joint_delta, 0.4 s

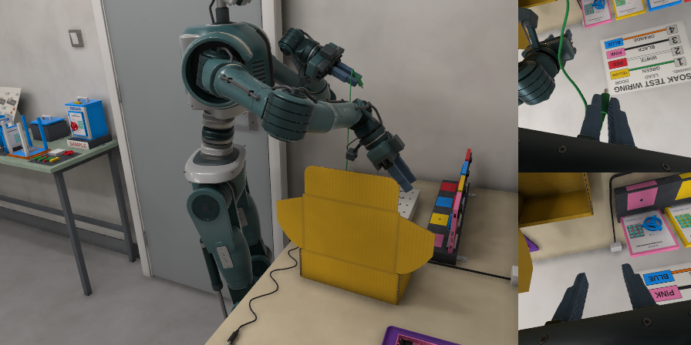R joints 76 56 -96 117 34 -76 92, 509 -272 240, 60 -23 -77, 34 94 -2, 46. L joints 54 -5 -60 129 3 -111 24, 391 -90 459, 81 -37 -46, 55 75 37, 10. Torso joints 499. Base. Camera 281 -1260 676, -13 92 -38, 99 12 -6

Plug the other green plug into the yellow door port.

L500500500500500500500490
